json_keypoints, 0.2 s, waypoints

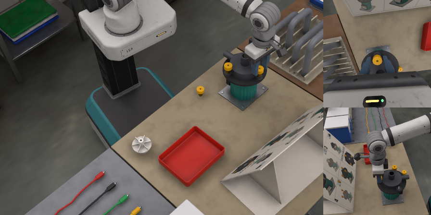R 707 187 171, 0 0 -100, 10 -100 0, 34. Camera 1514 -575 1368, -56 27 -78, 53 84 -9
{"arm": {"points": [707.3, 187.6, 290.8, 704.6, 214.3, 170.7, 709.9, 160.1, 170.9]}}

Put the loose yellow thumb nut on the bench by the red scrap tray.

{"arm": {"points": [707.8, 187.5, 290.6, 719.3, 211.7, 170.5, 695.7, 162.5, 170.7]}}
